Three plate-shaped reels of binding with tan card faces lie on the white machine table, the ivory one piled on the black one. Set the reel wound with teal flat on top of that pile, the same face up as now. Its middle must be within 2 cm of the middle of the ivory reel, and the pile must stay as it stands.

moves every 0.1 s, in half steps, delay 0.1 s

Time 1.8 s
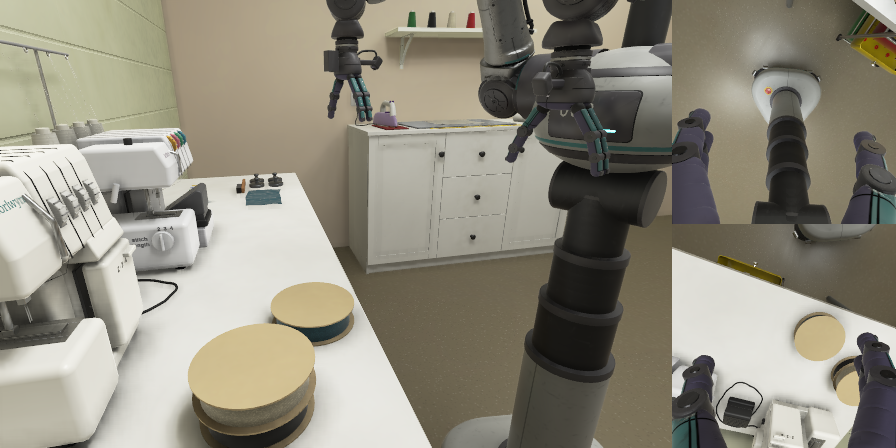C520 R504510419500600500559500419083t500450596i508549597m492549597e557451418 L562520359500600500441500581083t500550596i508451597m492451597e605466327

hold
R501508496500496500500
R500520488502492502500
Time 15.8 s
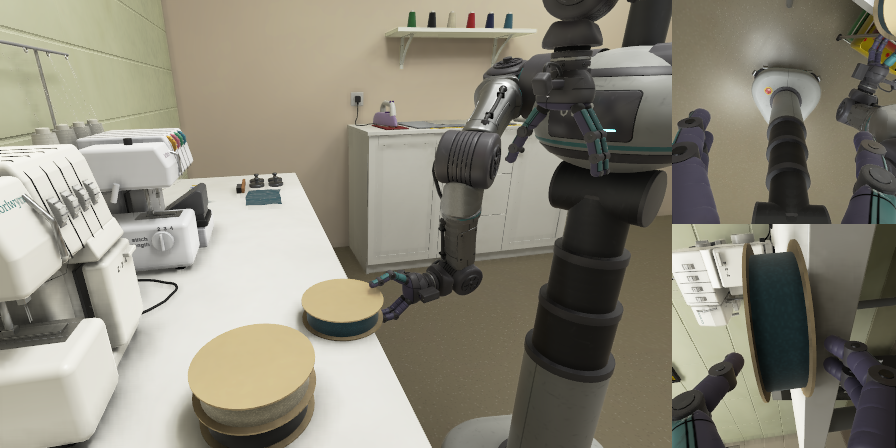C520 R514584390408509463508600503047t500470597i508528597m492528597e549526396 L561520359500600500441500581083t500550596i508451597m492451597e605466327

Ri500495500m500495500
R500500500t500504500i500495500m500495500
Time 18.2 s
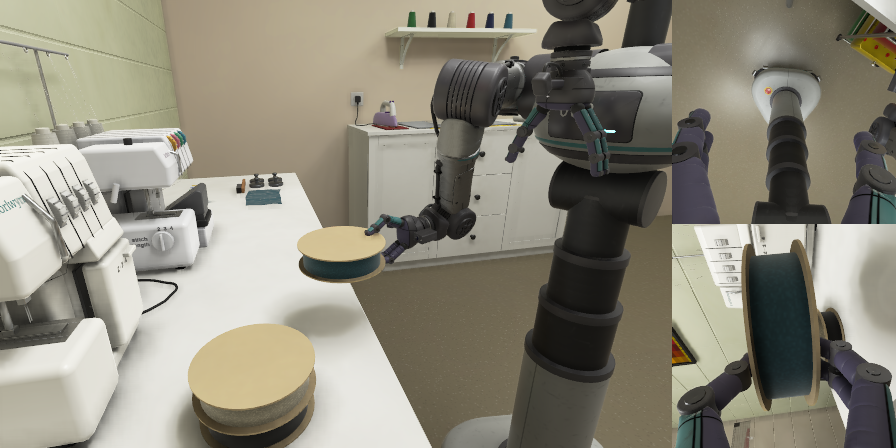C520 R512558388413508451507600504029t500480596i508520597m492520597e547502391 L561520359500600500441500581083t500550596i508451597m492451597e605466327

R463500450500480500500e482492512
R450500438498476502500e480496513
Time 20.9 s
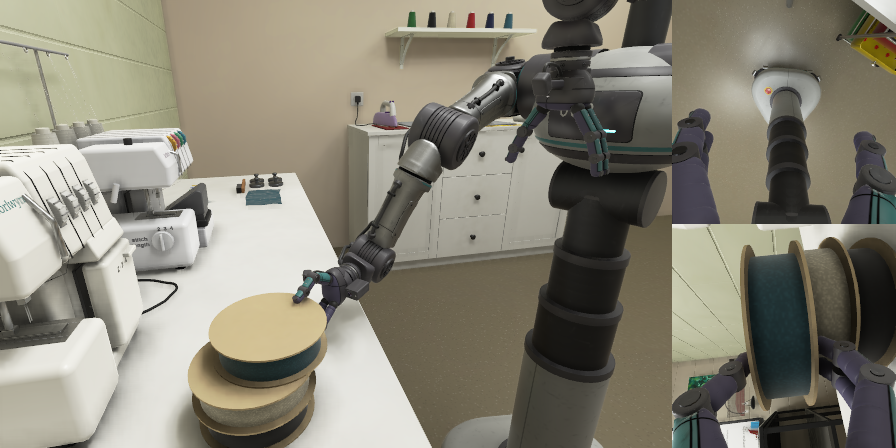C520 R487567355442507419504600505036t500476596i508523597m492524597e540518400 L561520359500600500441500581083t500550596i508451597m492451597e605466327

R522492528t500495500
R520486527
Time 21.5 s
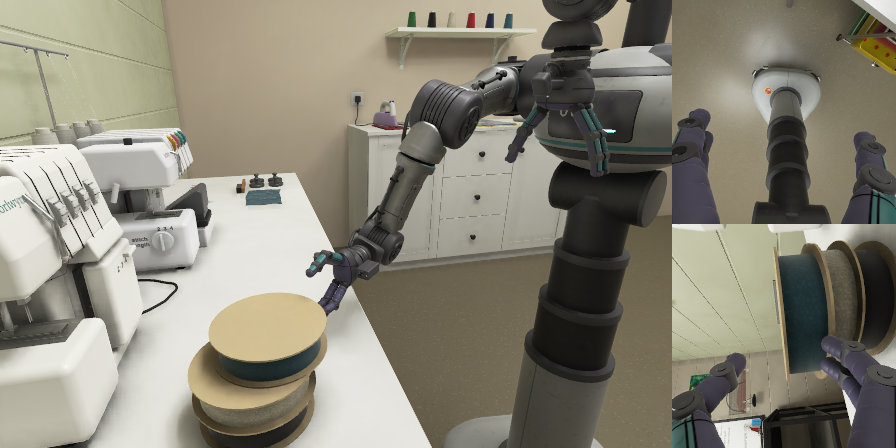C520 R491562360441507419504600506046t500471596i508528597m492528597e540509397 L561520359500600500441500581083t500550596i508451597m492451597e605466327

R483494477
R483496477
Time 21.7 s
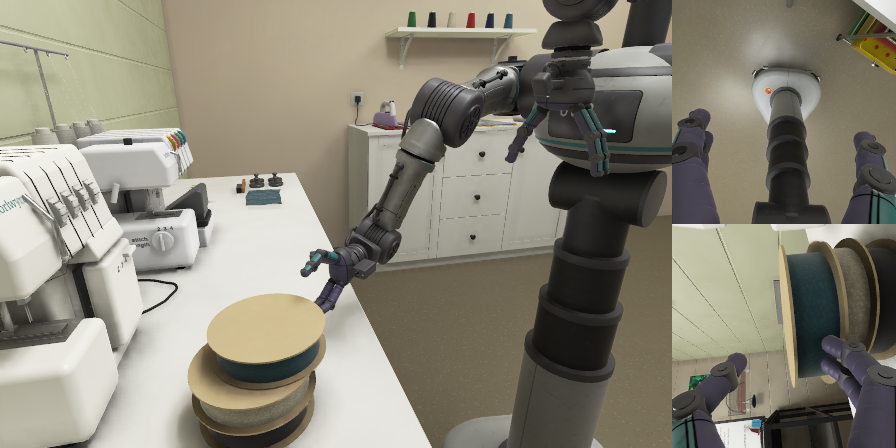C520 R489561357441507419504600506046t500471596i508528597m492528597e540509397 L561520359500600500441500581083t500550596i508451597m492451597e605466327

R483496477
R485496480
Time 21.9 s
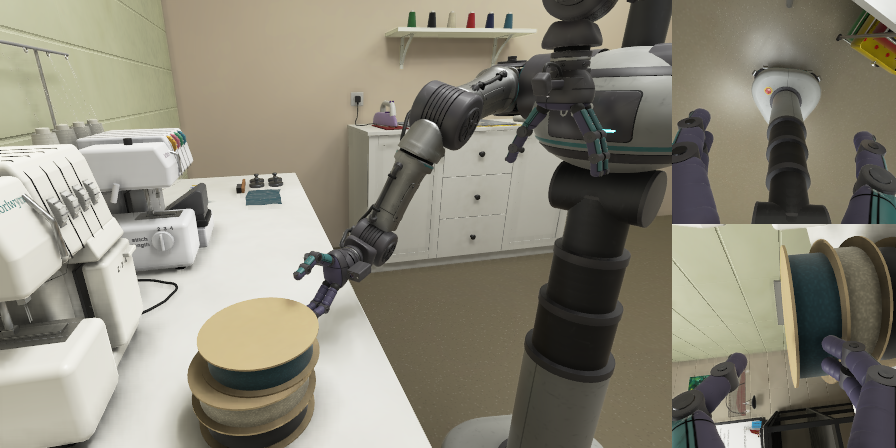C520 R487561354441507419504600506046t500471596i508528597m492528597e540510398 L561520359500600500441500581083t500550596i508451597m492451597e605466327

R492498487
hold
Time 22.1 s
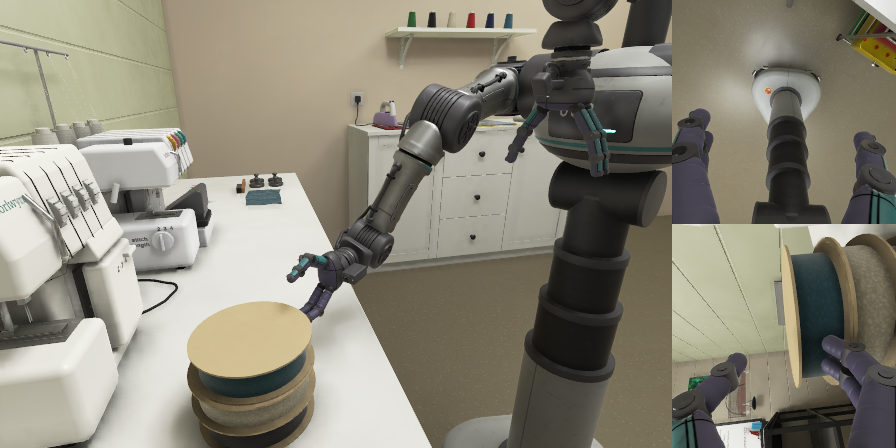C520 R486560353441507419504600506046t500471596i508528597m492528597e540511398 L561520359500600500441500581083t500550596i508451597m492451597e605466327

hold
hold
R508496511t500496500i500504500m500503500
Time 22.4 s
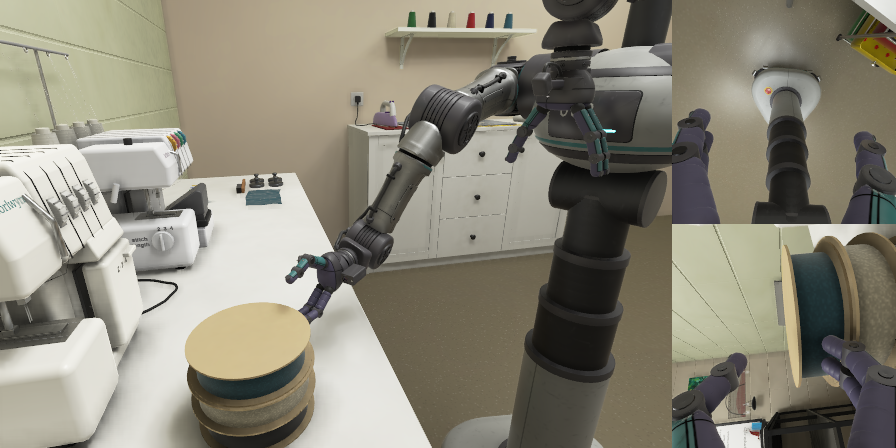C520 R486560352441507419504600506046t500471596i508528597m492528597e540511398 L561520359500600500441500581083t500550596i508451597m492451597e605466327

R515490524t500493500i500508500m500507500
R513478538502500498500t500490500i500510500m500510500
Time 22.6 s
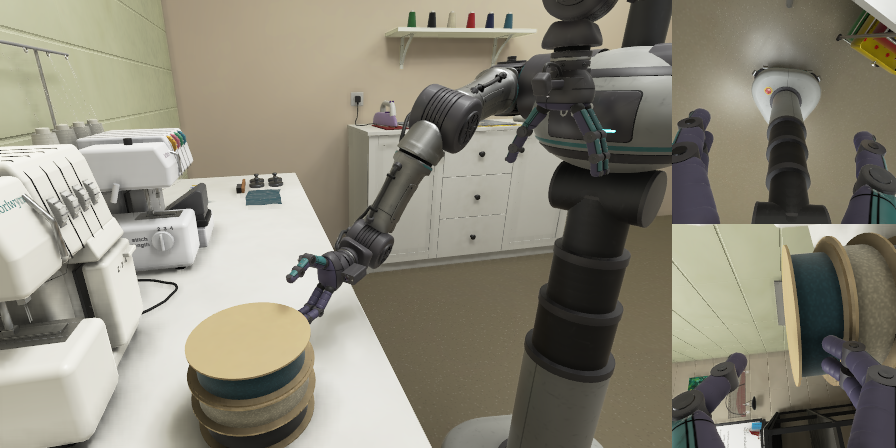C520 R486560353441507419504600506047t500471596i508529597m492529597e540510397 L561520359500600500441500581083t500550596i508451597m492451597e605466327

R507464548507500495500t500489500i500511500m500511500
R499454548509500493500t500488500i500511500m500512500
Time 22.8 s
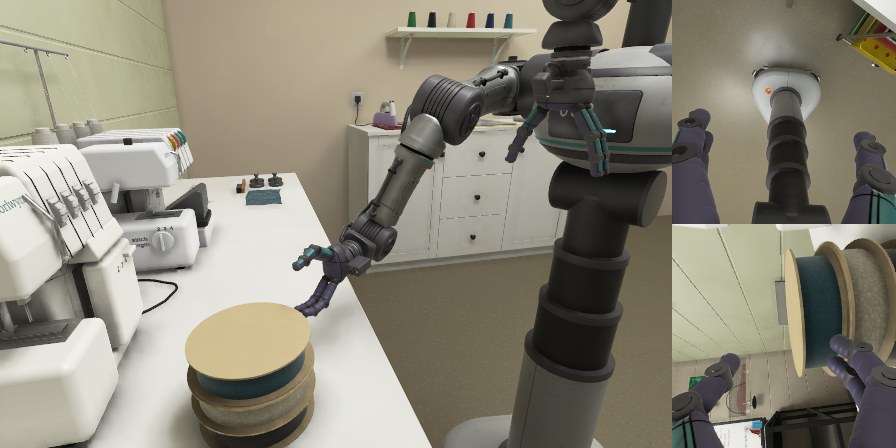C520 R488557359442509419505600508061t500464596i508536597m492536597e540503396 L561520359500600500441500581083t500550596i508451597m492451597e605466327

R490450543509500493500t500489500i500511500m500512500
R489458533507500495500t500492500
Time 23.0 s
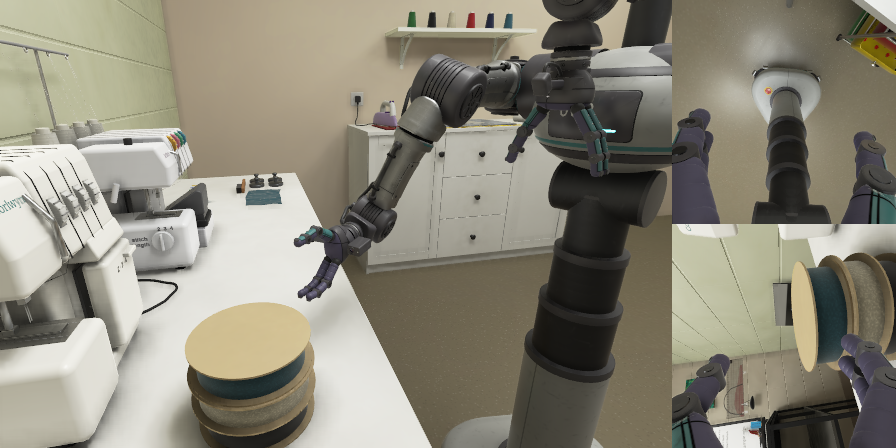C520 R487552364442514420508599511076t500456596i508544597m492543597e540496397 L561520359500600500441500581083t500550596i508451597m492451597e605466327

R493472523505500497500
R496486512
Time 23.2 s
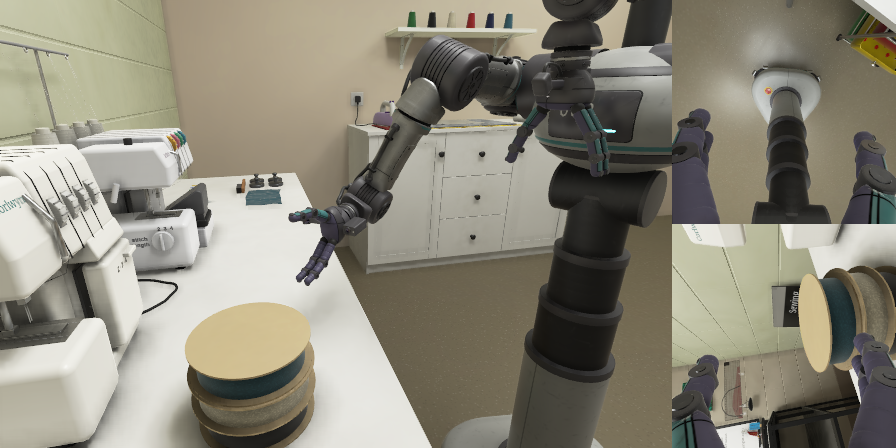C520 R486549366442516420509599513083t500452596i508548597m492549597e540494397 L561520359500600500441500581083t500550596i508451597m492451597e605466327

hold
R500498500
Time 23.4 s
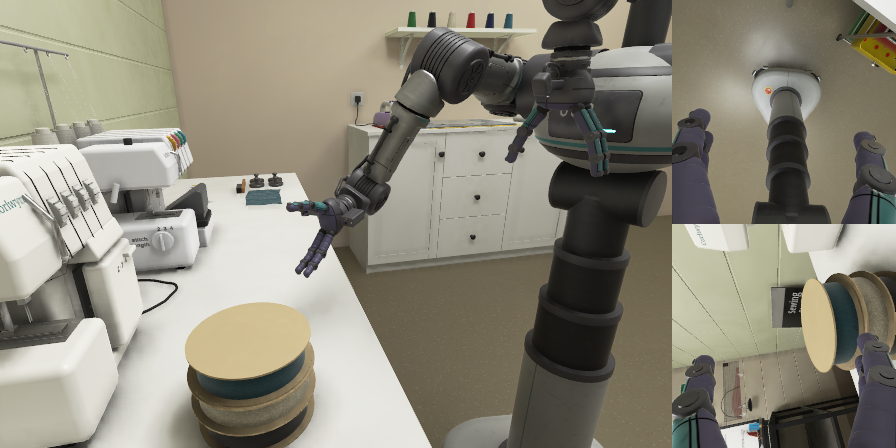C520 R486547368442517420510599514083t500450596i508549597m492550597e540492397 L561520359500600500441500581083t500550596i508451597m492451597e605466327

hold
hold
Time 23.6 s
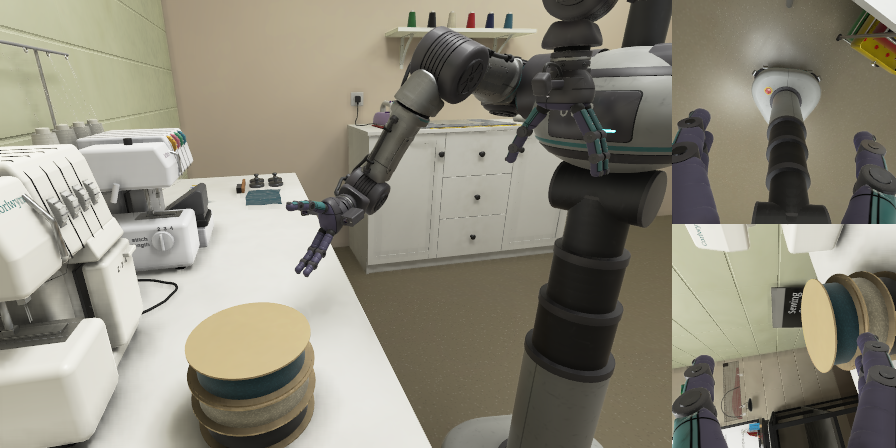C520 R486547368442517420510599514083t500450596i508549597m492550597e540492397 L561520359500600500441500581083t500550596i508451597m492451597e605466327

hold
hold
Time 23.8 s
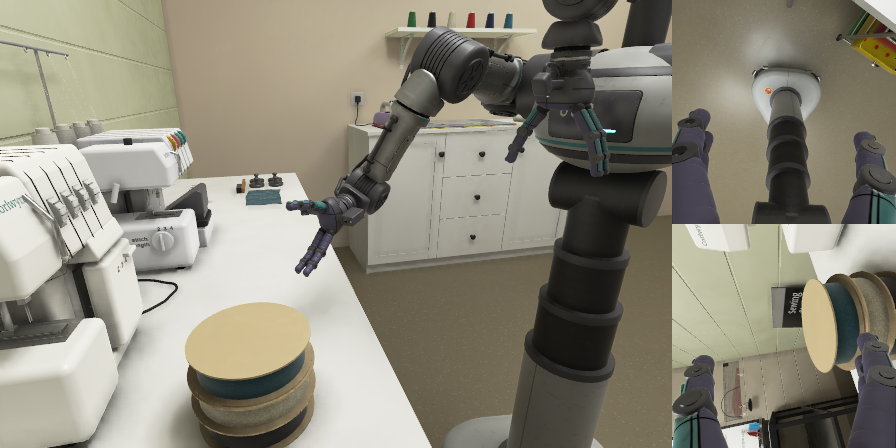C520 R486547368442517420510599514083t500450596i508549597m492550597e540492397 L561520359500600500441500581083t500550596i508451597m492451597e605466327

hold
hold
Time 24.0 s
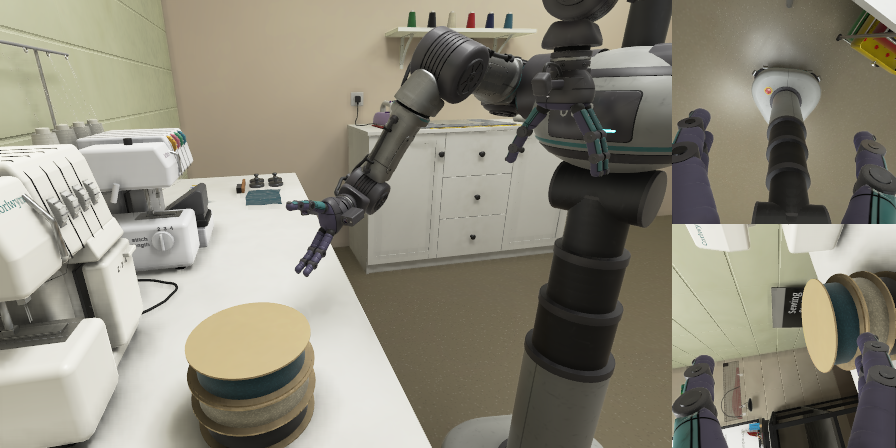C520 R486547368442517420510599514083t500450596i508549597m492550597e540492397 L561520359500600500441500581083t500550596i508451597m492451597e605466327

hold
hold
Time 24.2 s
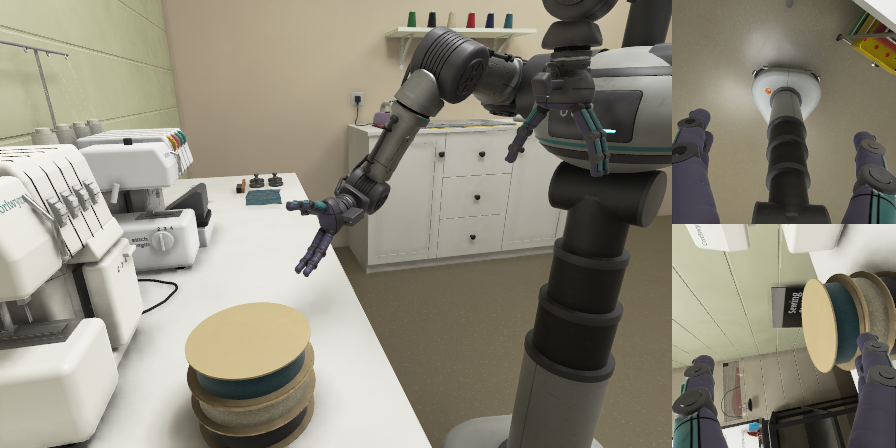C520 R486547368442517420510599514083t500450596i508549597m492550597e540492397 L561520359500600500441500581083t500550596i508451597m492451597e605466327

done
